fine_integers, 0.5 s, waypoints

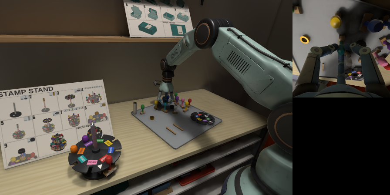R 589 -206 69, 0 -1 -100, -36 -93 1, 19, tips 0 -17 146, 15 9 146, -16 9 146. Base. Camera 21 451 493, 69 -60 -41, -65 -76 3
58865,-20643,6873,30766,-5765,7,1890,0,-1728,14612,1490,858,14605,-1559,876,14619,0,0,0

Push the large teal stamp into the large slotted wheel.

58316,-19233,7969,30766,-5765,9,390,0,-975,14327,536,358,14119,-670,390,14145,-2,3,0
